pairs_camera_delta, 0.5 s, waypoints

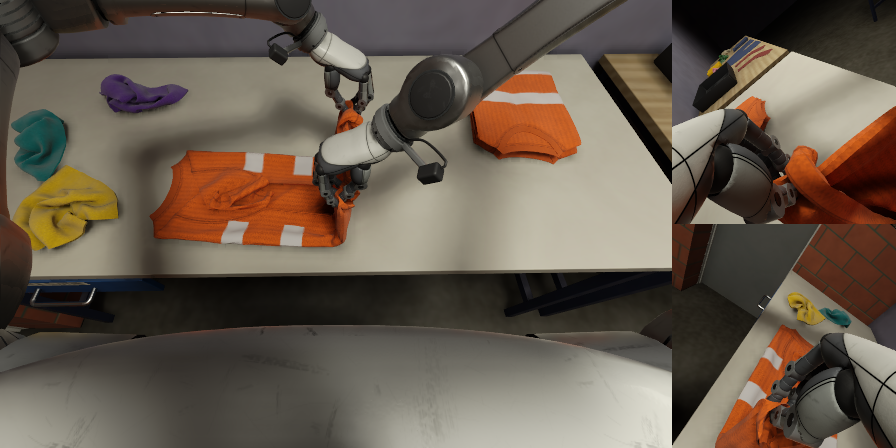R 7 -50 501, -3 48 88, -100 -8 1, 0, tips 18 47 132, 28 58 135, 6 60 136, -11 54 132. L 26 -244 601, 5 46 88, -100 -5 8, 1, tips 18 -47 131, 25 -64 136, 6 -65 136, -11 -58 132. Base. Head 0 62. Camera 1429, 0 -46 -89

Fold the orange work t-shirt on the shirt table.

R: position x=-60 y=-18 z=-26 rotation rx=+0.7 ry=+1.6 rz=+1.3 thumb thumb_x=+3 thumb_y=+27 thumb_z=-14 index index_x=-6 index_y=-17 index_z=-8 middle middle_x=+0 middle_y=-12 middle_z=-6 ring ring_x=+0 ring_y=-1 ring_z=+0 | L: position x=-61 y=-18 z=-25 rotation rx=-0.3 ry=-1.3 rz=+1.5 grip=-1 thumb thumb_x=+2 thumb_y=-24 thumb_z=-12 index index_x=-3 index_y=+20 index_z=-8 middle middle_x=+0 middle_y=+11 middle_z=-5 ring ring_x=+0 ring_y=+1 ring_z=-1 | base forward=+0 left=+0 turn_left=+0.0
